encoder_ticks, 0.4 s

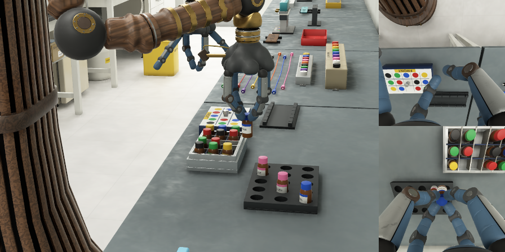R joints 57 34 -88 102 35 -101 -3, 596 -190 169, 1 0 -100, 75 66 0, 17, tips 0 -19 178, 19 0 178, 0 18 178, -18 -1 178. L joints 72 80 -136 128 49 -63 22, 398 320 174, 1 0 -100, -65 76 0, 12, tips 0 16 179, 146 0 158, 0 -16 179, -146 0 158. Torso joints 667. Camera 676 -1697 625, -14 94 -31, 99 14 -2
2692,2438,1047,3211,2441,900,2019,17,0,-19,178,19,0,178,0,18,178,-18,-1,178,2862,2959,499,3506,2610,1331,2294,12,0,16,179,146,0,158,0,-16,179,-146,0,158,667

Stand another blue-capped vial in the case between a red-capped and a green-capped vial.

2725,2369,959,3304,2378,850,2094,2,0,-8,172,2,0,169,0,1,169,-1,0,169,2861,2959,499,3506,2610,1331,2293,12,0,16,178,146,0,158,0,-16,179,-146,0,158,667
